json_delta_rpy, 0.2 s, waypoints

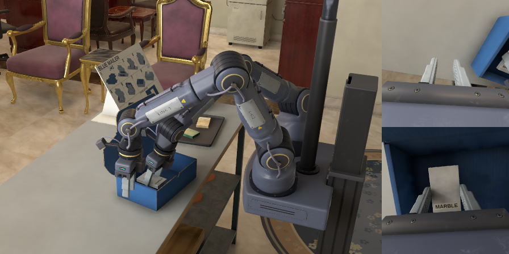R 459 242 61, 33 -7 -94, -19 -98 0, 54. L 445 442 138, 7 1 -100, 11 -99 0, 30. Base. Camera -143 1520 945, 31 -84 -44, -94 -35 2

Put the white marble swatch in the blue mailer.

{"right": {"position": {"x": -0.1, "y": 0.0, "z": -31.0}, "rotation": {"roll": 0.1, "pitch": 0.0, "yaw": 0.0}, "grip": 0.41}, "left": {"position": {"x": 0.0, "y": -0.4, "z": 0.2}, "rotation": {"roll": 0.1, "pitch": 0.0, "yaw": 0.0}}, "base": {"forward": 0.1, "left": -0.2, "turn_left": 0.0}}
